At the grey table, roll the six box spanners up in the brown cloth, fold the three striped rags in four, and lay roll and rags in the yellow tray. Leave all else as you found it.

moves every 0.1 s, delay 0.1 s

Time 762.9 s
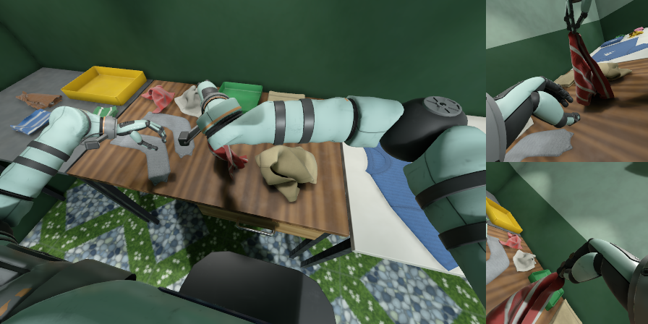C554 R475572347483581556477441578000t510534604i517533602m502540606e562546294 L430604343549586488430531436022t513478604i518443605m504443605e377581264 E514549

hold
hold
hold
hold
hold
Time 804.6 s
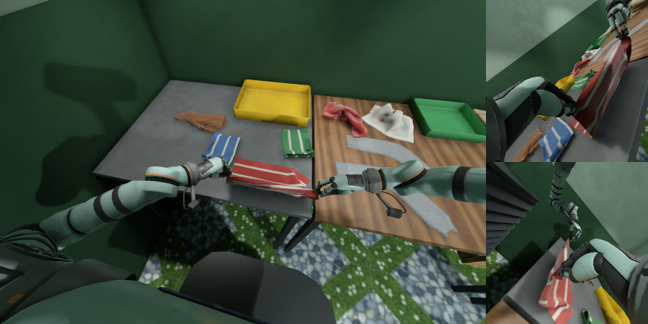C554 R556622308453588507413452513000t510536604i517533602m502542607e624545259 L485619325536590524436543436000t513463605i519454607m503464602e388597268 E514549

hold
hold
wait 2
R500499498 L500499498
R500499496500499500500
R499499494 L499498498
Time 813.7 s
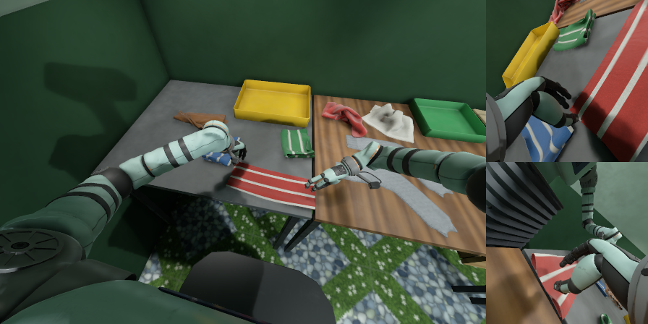C554 R560639321455588487415453478034t507514604i517550605m504570605e602563280 L492638352496599488443487419024t509477604i518435605m504448605e416595302 E514549

L498482499503500499500
L498483499502500498500
L498487499502500498500
L499492499
L500496499
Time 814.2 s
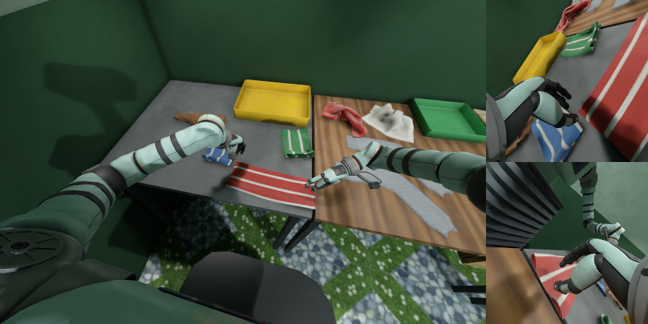C554 R560639321455588488415453478034t507514604i517550605m504570605e603563280 L491630352499600492443493418024t509477604i518435605m504448605e413592302 E514549

hold
L500498499
hold
R499498499t505500500i500511500m500495499 L499498499
R496496500501501500500i500515500m500496500 L495497500501500500500
R492493501501503499500 L489494500503500499500
R487489501500505497500 L480491501505500498500
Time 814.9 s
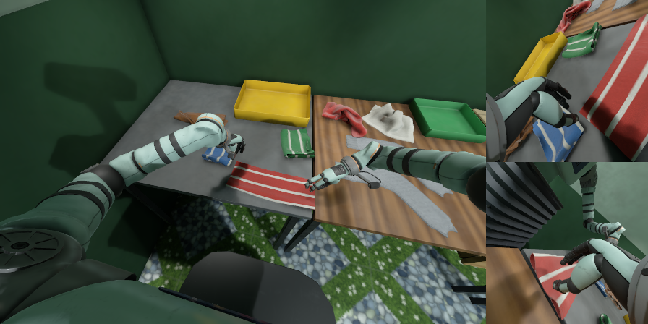C554 R559638321455588488414453478036t511514604i517558605m504567605e603563280 L491629352499600493443493418024t509477604i518435605m504448605e412592302 E514549

R482485503501507495500 L472488502507500497500
R478483505501509494500 L467487502508500496500
R474484505501509494500e499479504 L465486502508501496500
R470487507501509494500e493481507 L466487501507501496500
R466490509500509493500 L468488501506500496500
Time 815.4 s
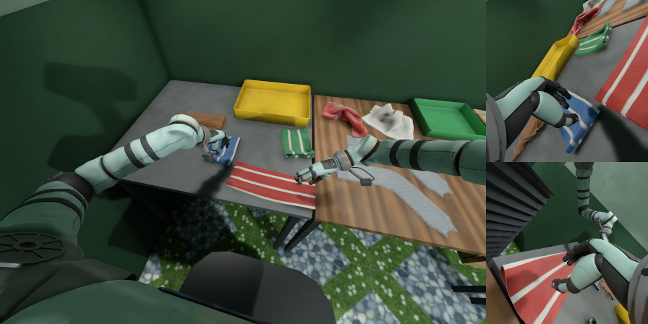C554 R549632324462592495408462490039t512514604i517565605m504566605e605552280 L476623354505600506442507419024t509477604i518435605m504448605e397588293 E514549

R464494509500509493500 L470489500506500497500e477491480
R462496510500509492500 L472490499505501497500e480491481
R461496511500509492500 L473490499504501497500
R461496511500509492500 L474490499505501497500
R461499510500508492500 L475491498505501496500
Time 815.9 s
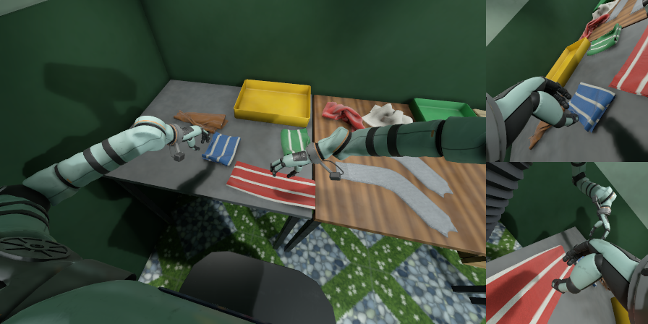C554 R529629330476597500403476507039t512514604i517565605m504566605e595544287 L459618355511598516442520421024t509477604i518435605m504448605e384581282 E514549

R461501510500508493500 L475492498504501496500
R463505510500508493500 L477493499504501497500
R463508509500507492500 L479493499504501498500
R464511509499506492500 L481494499504501498500
R465514509499506493500 L482495499504501497500
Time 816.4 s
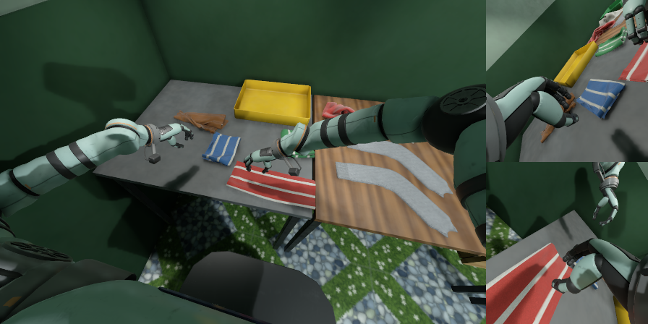C554 R508632337491600501403491521039t512514604i517565605m504566605e572540295 L446614355518595524442530424024t509477604i518435605m504448605e376572273 E514549

R467514508499505494500 L484496499503500498500
R471512507499504495500 L486496499503500498500
R480507505500503496500 L490496499
R488504503501502497500 L494497499501500499500
R494501500
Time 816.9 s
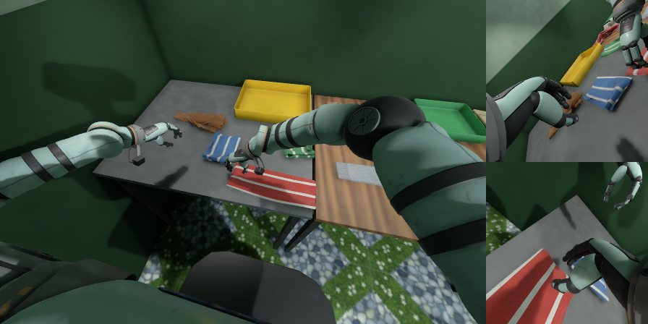C554 R492639341502600498405502530039t512514604i517565605m504566605e548545296 L438612355522593529443537427024t509477604i518435605m504448605e373564268 E514549

R499499499500501500500
L501498498
hold
hold
hold
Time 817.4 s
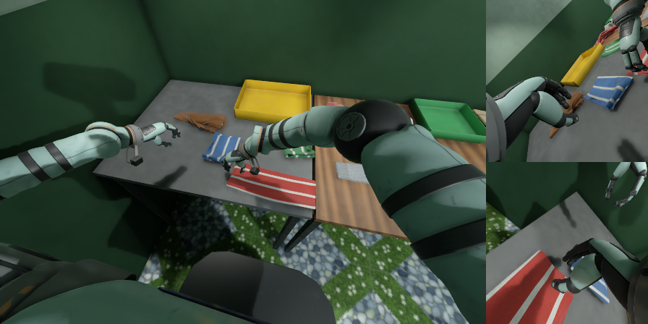C554 R490640342503600499405504532039t512514604i517565605m504566605e545546295 L437612355523593529443537427024t509477604i518435605m504448605e372563268 E514549

hold
L502498498
hold
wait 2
R501502498
R501505498
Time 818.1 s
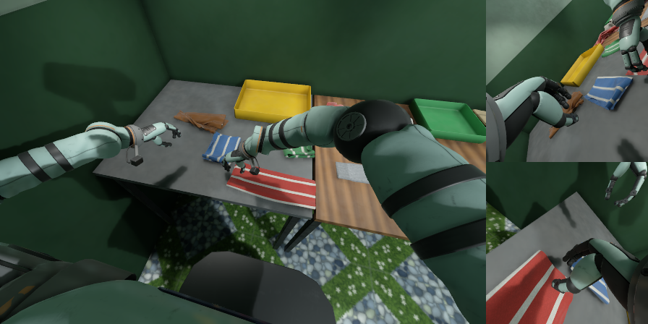C554 R490640342503600499405504531039t512514604i517565605m504566605e545546295 L437612355523593529443537427024t509477604i518435605m504448605e372563268 E514549

R501508499e503514500
R501511499e504518500
R501511499e502517499
R501509498
R500505498
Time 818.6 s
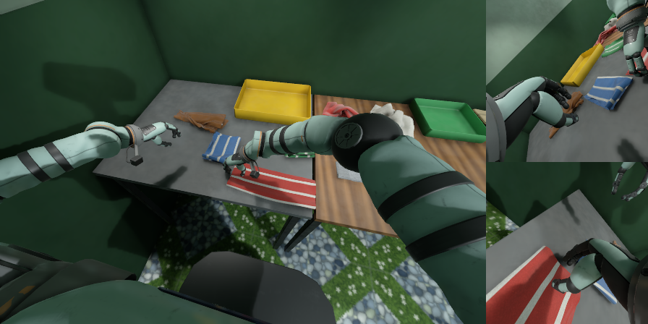C554 R490645342503600498405504531039t512514604i517565605m504566605e547552295 L437612355523593529443537427024t509477604i518435605m504448605e372563268 E514549

R500502499
hold
Rm499500500
Ri501501500
hold
R501500498t500503500i500498500m500498500
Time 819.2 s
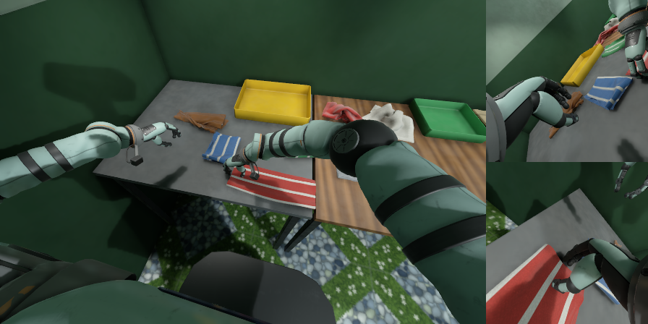C554 R490647342503600499405503531039t512514604i518565605m503565605e547554295 L437612355523593529443537427024t509477604i518435605m504448605e372563268 E514549

Rt500505500i500496500m500495500
R502500497
R503500497t500504500i500495500m500495500
R503500498t500503500i500495500m500495500
R503500498t500503500m500495500
R504500498t500503500i500495500m500495500
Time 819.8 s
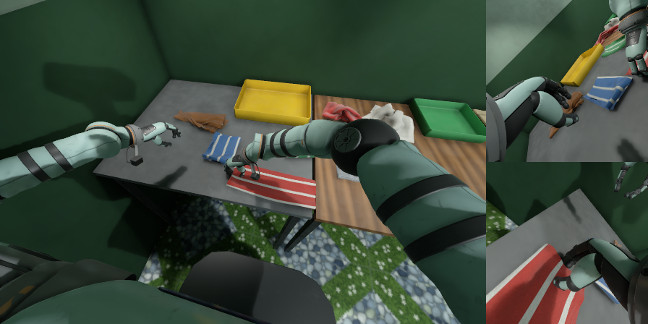C554 R490647342503600499405503532029t512519604i518562605m503559605e547554295 L437612355523593529443537427024t509477604i518435605m504448605e372563268 E514549

Rt500503500i500495500m500495500
R503500498t500503500i500495500m500495500
R504500498t500503500i500494500m500495500
Rt500504500i500494500m500495500
R503500498i500493499m500495500
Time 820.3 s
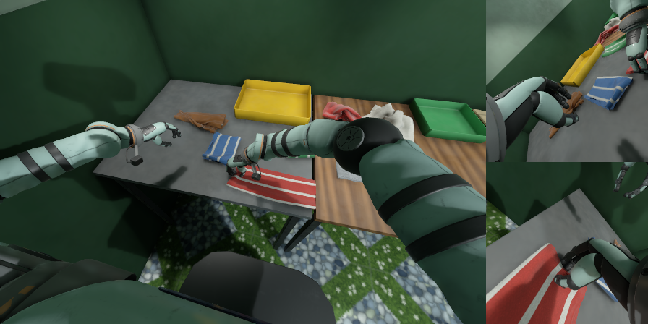C554 R491647341503600499405503532019t512522604i518558606m503551605e548554295 L437612355523593529443537427024t509477604i518435605m504448605e372563268 E514549

R503501497t500504500i500493499m500495500
R503500497t500504500i500494500m500495500
R503500498t500504500i500495500m500495500
Rt500504500i500495500m500495500
Rt500504500i500494499m500494499
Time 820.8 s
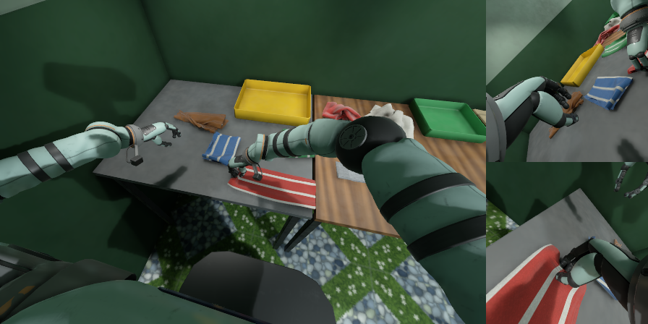C554 R492647341503600499405503532007t512527604i518550606m503545606e549553295 L437612355523593529443537427024t509477604i518435605m504448605e372563268 E514549

Rt500505500i500494500m500494499
Rt500501500i500494500
Ri500493499
Rt501509498i499494498
Rt502522492i498487494m502492495
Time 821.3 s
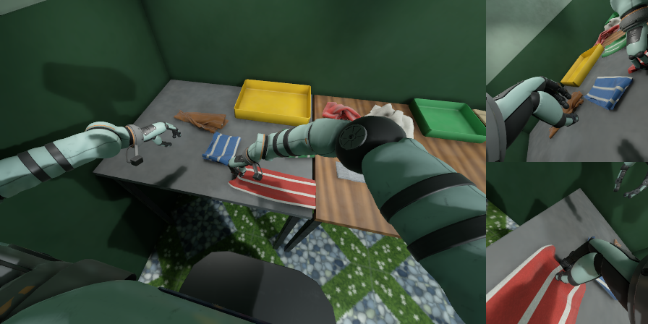C554 R492647341503600499405503532003t512527605i518544606m503541606e549553296 L437612355523593529443537427024t509477604i518435605m504448605e372563268 E514549

Rt504534484i497480490m502488493
Rt505538480i498478487m501485491
hold
hold
R501499498
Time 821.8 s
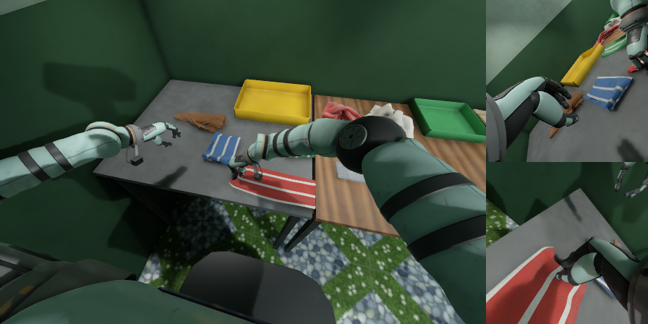C554 R492647341503600499405504532000t512529605i517542605m504541607e549553296 L437612355523593529443537427024t509477604i518435605m504448605e372563268 E514549

R501497498
R502494499i498477487
R502490498
R503487497
R504485498
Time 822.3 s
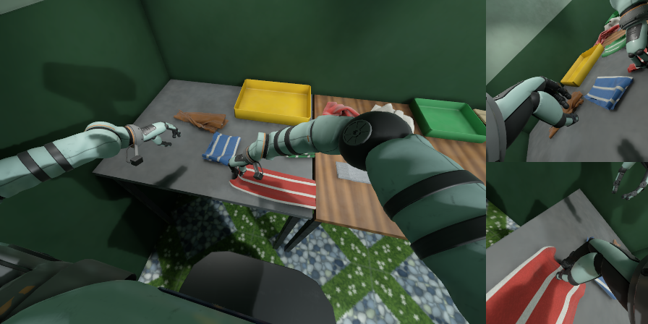C554 R493645341503600499405504532000t512529605i517542605m504542607e550550295 L437612355523593529443537427024t509477604i518435605m504448605e372563267 E514549

R504484498
R505483497
R506483497
R506484497
R504488497
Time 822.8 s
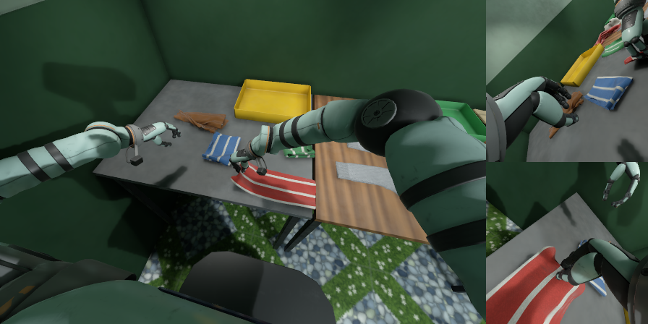C554 R495637340503600499405503532000t512529605i517542605m504542607e553542296 L437612355523593529443537427024t509477604i518435605m504448605e372563268 E514549

R503491498
hold
R501498499
hold
hold
hold
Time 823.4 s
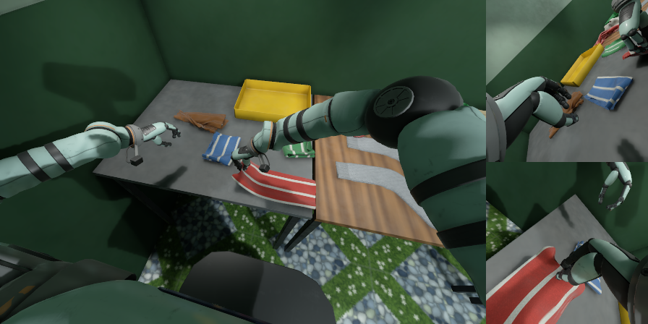C554 R496633340503600499405504532000t512529605i517542605m504542607e554539296 L437612355523593529443537427024t509477604i518435605m504448605e372563268 E514549

hold
R503495498
R506492497501500501500
R509487496501500503500
R513483495501500504500
R517481493501500504500
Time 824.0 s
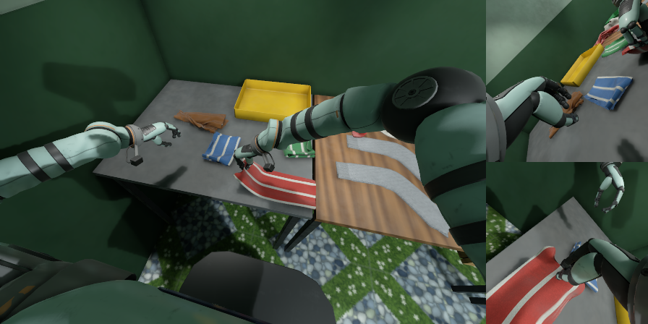C554 R500628338500600500405500532000t512529605i517542605m504542607e561535296 L437612355523593529443537427024t509477604i518435605m504448605e372563268 E514549

R520481492501499504500
R522483492501499504500
R523486492501499504500
R525488491501499505500
R526490490501499505500
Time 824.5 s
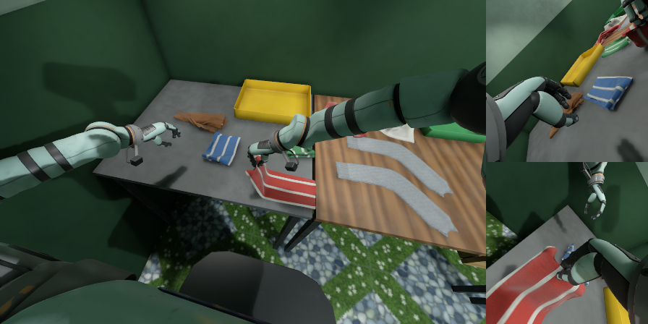C554 R510621335492600502405492530000t512529605i517542605m504542607e575530293 L437612355523593529443537427024t509477604i518435605m504448605e372563268 E514549

R526492491501499505500
R527493491501500505500
R527496491502500505500
R527500490502499505500
R527503490501499505500
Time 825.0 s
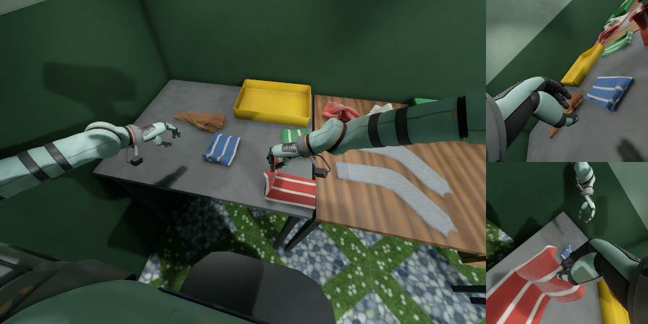C554 R524618331483598506406482529000t512529605i517542605m504542607e594532286 L437612355523593529443537427024t509477604i518435605m504448605e372563268 E514549

R526505490501499505500e530521482
R526507491501499505500e528522481
R526508491501499505500
R524511491501499505500
R523513491501499505500
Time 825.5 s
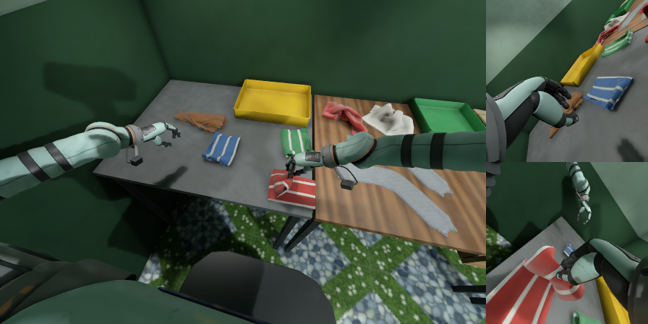C554 R538622326473596507408472527000t512529605i517542605m504542607e610542276 L437612355523593529443537427024t509477604i518435605m504448605e372563268 E514549

R522515492502499505500
R520517492502499504500
R518518493501499504500
R516517494501500504500
R513515494501500503500
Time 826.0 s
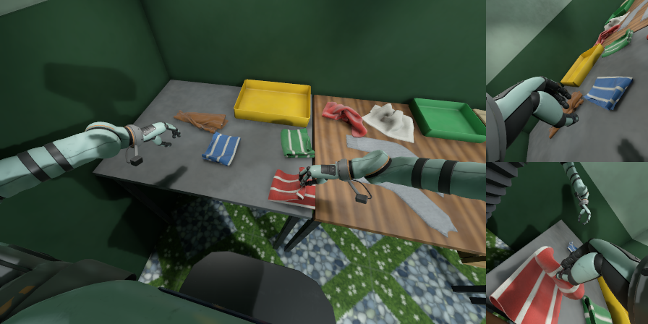C554 R549632322465593509410464524000t512529605i517542605m504542607e618555268 L437612355523593529443537427024t509477604i518435605m504448605e372563268 E514549

R510513495501500502500
R507510497
R504506498500500501500
R502502498
hold
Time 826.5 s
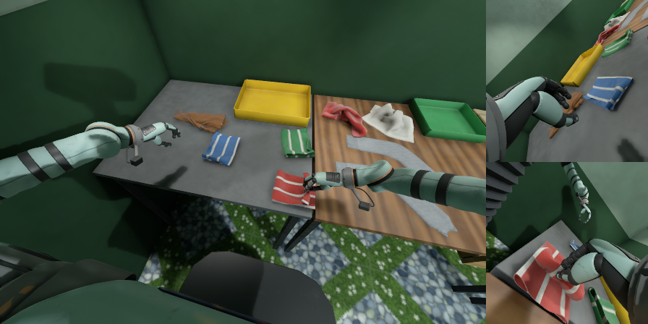C554 R553638321462592510411461524000t512530605i517542605m504542607e619562264 L437612355523593529443537427024t509477604i518435605m504448605e372563268 E514549

hold
hold
R500499499500500498500
R500500500499500496500
R499501500498500493500
R499502500498500491500
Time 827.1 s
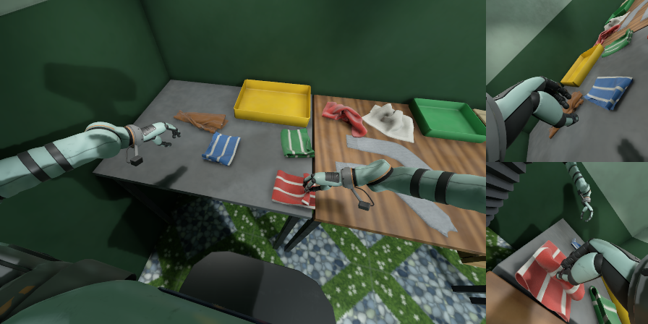C554 R553639321466594509410465525000t512529605i517542605m504542607e619561265 L437612355523593529443537427024t509477604i518435605m504448605e372563268 E514549

R498503500497500489500
R498504500497500488500
R499503500497500488500
R499503499497500489500
R500502499498500492500
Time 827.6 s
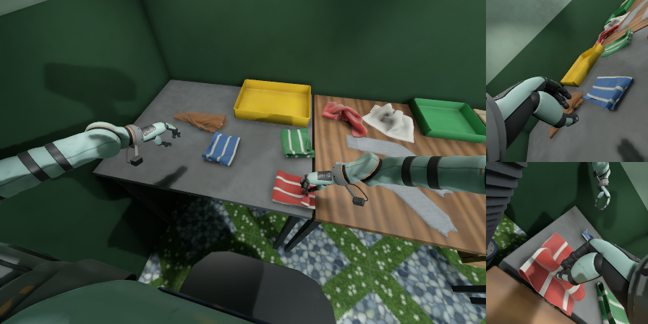C554 R553641321486599503405486526000t512529605i517542605m504542607e614552273 L437612355523593529443537427024t509477604i518435605m504448605e372563268 E514549

R500500500499500495500
hold
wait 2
Rt504533483i498480489m501487491
Rt502517493i500495497m500499497
Rt501498499i500512501m500512499
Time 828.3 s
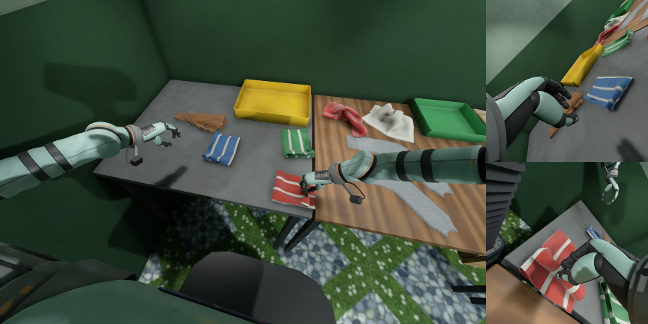C554 R553642321493600502404493527000t512529605i517542605m503542607e610547277 L437612355523593529443537427024t509477604i518435605m504448605e372563268 E514549

Rt500490500i500516500m500516499
R501499498t500487500i499516499m500514498
Rt500490500i500510499m500509499
Rt500496500i500503500m500503500
hold
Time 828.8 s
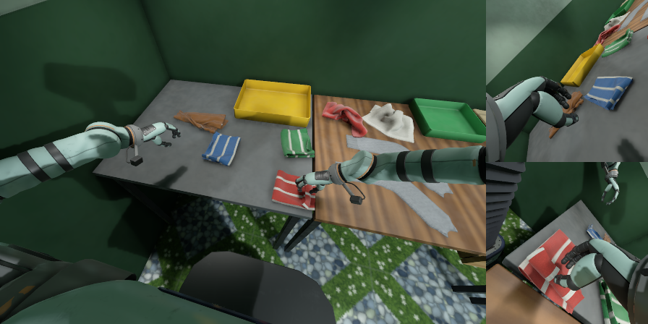C554 R553642321493600502404493527026t512520604i518559605m503559605e610547277 L437612355523593529443537427024t509477604i518435605m504448605e372563268 E514549

Rt500501500m500499500
R501498499t500501500m500499500
hold
R502498499
hold
hold
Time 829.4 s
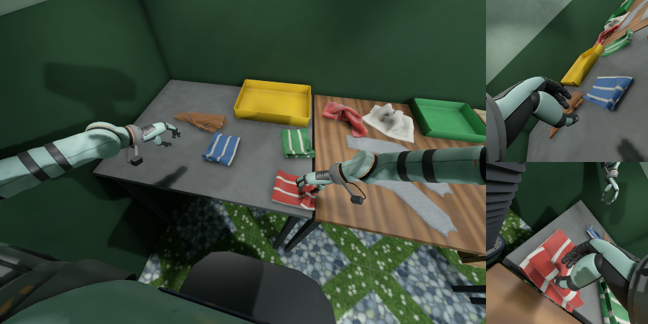C554 R554642321493600502404493527027t513520604i518559605m503559605e610547277 L437612355523593529443537427024t509477604i518435605m504448605e372563268 E514549

R501498498
R502497498
R504497498
R505496498
R506494498
R507493497
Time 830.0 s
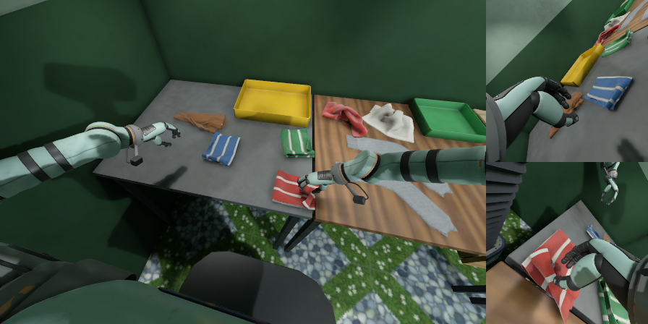C554 R555641321493600502404493527026t513520604i518559605m503559605e611546276 L437612355523593529443537427024t509477604i518435605m504448605e372563268 E514549

R507491497
R506487498
R505484498
R504481498
R503481499
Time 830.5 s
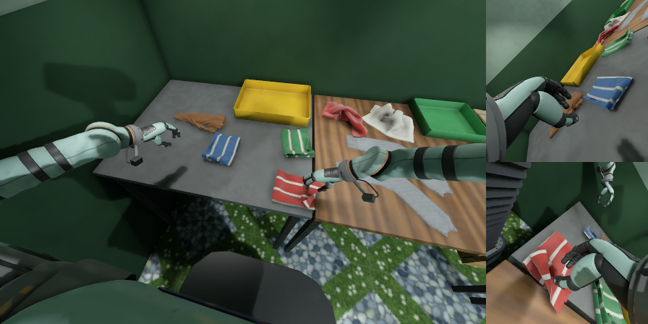C554 R558636320493600502404493527026t513520604i518559605m503559605e613542273 L437612355523593529443537427024t509477604i518435605m504448605e372563268 E514549

R502486498
R502491498
hold
hold
R500499499
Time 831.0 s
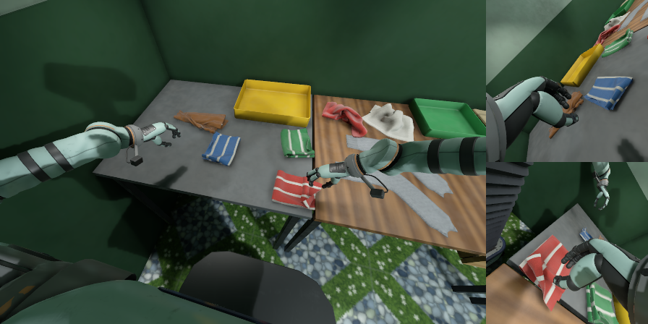C554 R559629320493600502404493527026t513520604i518559605m503559605e614537272 L437612355523593529443537427024t509477604i518435605m504448605e372563268 E514549

hold
hold
R495502498499500496500t500497500i500503500m500503500
R489507496497500491500t500491500i500509500m500509500
R484510495496500487500t500487500i500513500m500513500
R482511495496500485500i500510500
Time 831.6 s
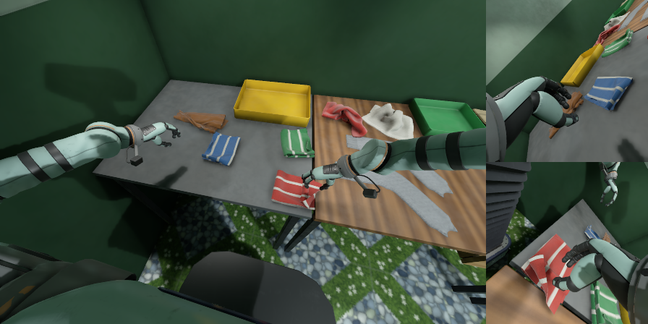C554 R556632319502600499404502527037t513515604i518564606m503564605e609534276 L437612355523593529443537427024t509477604i518435605m504448605e372563268 E514549

R483512495496500485500
R486512495497500487500
R494511496499499492500
R501511497
R504511498500500500500
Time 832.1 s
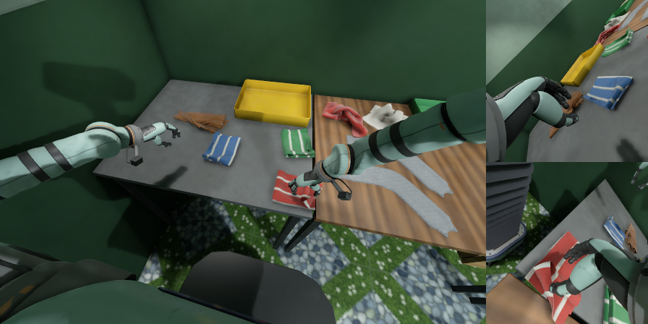C554 R551640317523597494406524525053t513507604i518572606m503572605e588529289 L437612355523593529443537427024t509477604i518435605m504448605e373563268 E514549

R504510498
R505506498
R506502498
R507500496
R509499496
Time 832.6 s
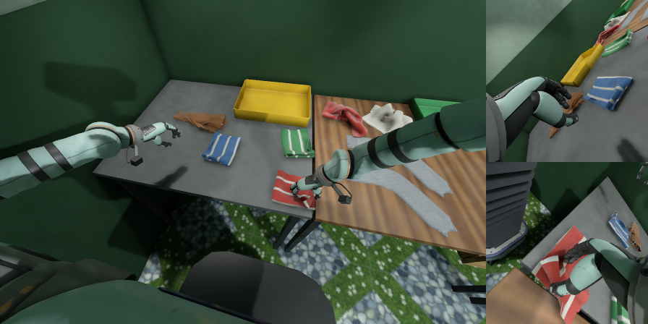C554 R553644316523597494406524525053t513507604i518572606m503572605e589532289 L437612355523593529443537427024t509477604i518435605m504448605e372563268 E514549

R510498497
R509498497
R508497496
R508496496
R508496496
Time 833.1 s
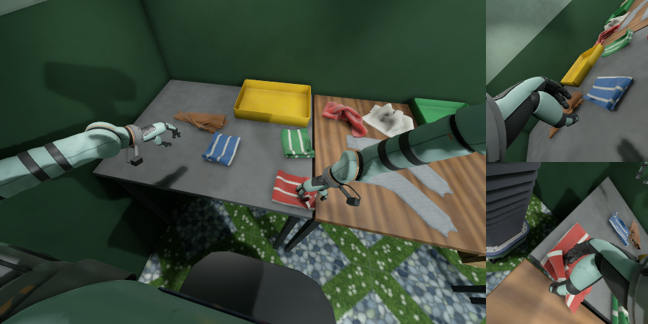C554 R557643315523597494406524525053t513507604i518572606m503572605e593531287 L437612355523593529443537427024t509477604i518435605m504448605e372563268 E514549

R508496496
R508496496
R509497496
R509498496
R509498495
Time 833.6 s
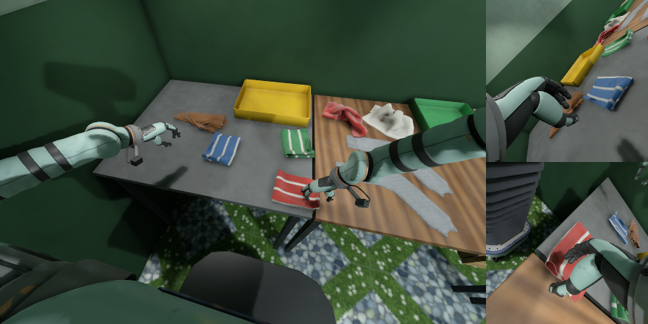C554 R562642313523597494406524525053t513507604i518572606m503572605e596530285 L437612355523593529443537427024t509477604i518435605m504448605e372563268 E514549

R510498495
R510498496
R509499496
R510499496
R510498496
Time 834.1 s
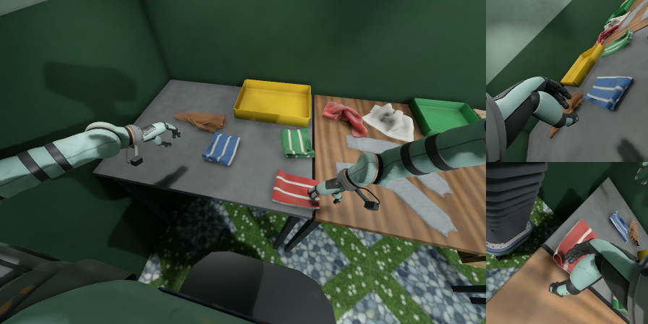C554 R567642311523597494406524525053t513507604i518572606m503572605e600530283 L437612355523593529443537427024t509477604i518435605m504448605e372563268 E514549

R509498496
R510499497
R510499497
R510499497
R509498497
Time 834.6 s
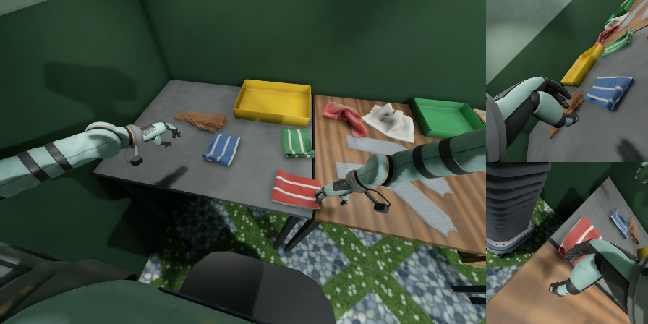C554 R573642310523597494406524525053t513507604i518572606m503572605e605530279 L437612355523593529443537427024t509477604i518435605m504448605e372563268 E514549

R508495498
R506490498
R503484499
R501480500
R500481499
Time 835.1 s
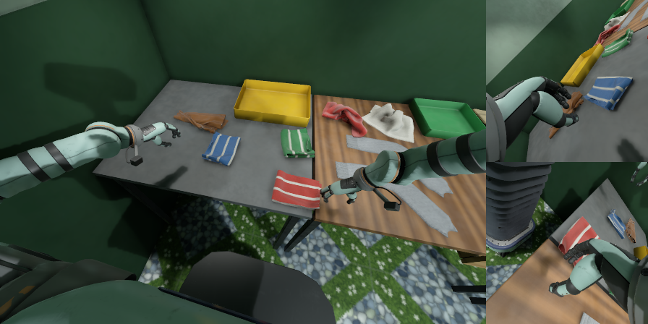C554 R575637310523597494406524525053t513507604i518572606m503572605e606527277 L437612355523593529443537427024t509477604i518435605m504448605e372563268 E514549

R501485499
R501491500
hold
R500499499
hold
hold
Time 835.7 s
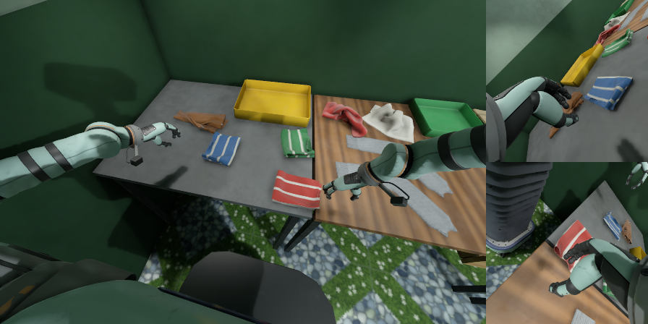C554 R575632310523597494406524525053t513507604i518572606m503572605e606522275 L437612355523593529443537427024t509477604i518435605m504448605e372563268 E514549

hold
B503503497
B510510487
B520520473
B530529460
B536536452
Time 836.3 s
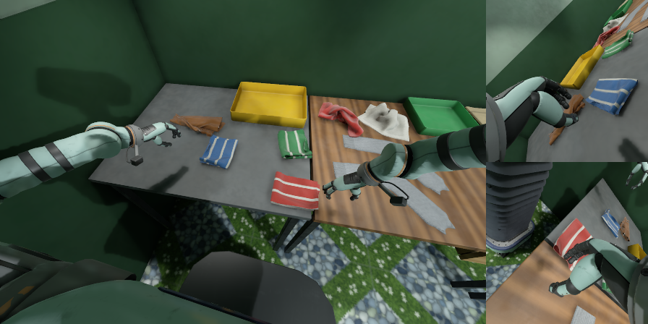C553 R575632311523597494407523527053t513507604i518572606m503572605e604522278 L437611359523593530442538428024t509477604i518435605m504448605e370564274 E514549

B539539448
B539538449
B536534454
B529528462
B520520473
